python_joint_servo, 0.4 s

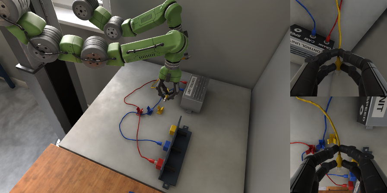R joints -26 26 38 39 122 135 151, 576 10 125, 1 -14 -99, 100 5 0, 0, tips 18 -6 147, 18 8 146, -18 12 145, -18 -10 144. L joints 8 -6 51 76 136 126 62, 572 266 163, 35 5 -94, -39 92 -10, 0, tips 19 4 146, 18 -5 146, -18 -11 145, -18 11 145. Torso joints 795. Base. Camera 717 -598 773, -26 63 -73, 92 39 1
right.servo_j([-0.459, 0.460, 0.659, 0.689, 2.124, 2.358, 2.638])
right.gripper.move(0.000)
right.move_thumb(0.018, -0.006, 0.147)
right.move_index(0.018, 0.008, 0.146)
right.move_middle(-0.018, 0.012, 0.145)
right.move_ring(-0.018, -0.010, 0.144)
left.servo_j([0.138, -0.103, 0.891, 1.335, 2.366, 2.202, 1.076])
left.gripper.move(0.000)
left.move_thumb(0.019, 0.004, 0.146)
left.move_index(0.018, -0.005, 0.146)
left.move_middle(-0.018, -0.011, 0.145)
left.move_ring(-0.018, 0.011, 0.145)
torso.move(0.795)
base.move(0.000, 0.000, 0.000)

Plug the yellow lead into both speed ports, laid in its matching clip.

right.servo_j([-0.414, 0.333, 0.627, 0.789, 2.109, 2.298, 2.669])
right.move_thumb(0.018, 0.033, 0.116)
right.move_index(0.018, -0.042, 0.100)
right.move_middle(-0.018, -0.036, 0.106)
right.move_ring(-0.018, 0.036, 0.106)
left.servo_j([0.139, -0.112, 0.912, 1.313, 2.374, 2.191, 1.082])
left.move_thumb(0.018, -0.033, 0.117)
left.move_index(0.018, 0.044, 0.100)
left.move_middle(-0.018, 0.036, 0.106)
left.move_ring(-0.018, -0.037, 0.105)
torso.move(0.796)
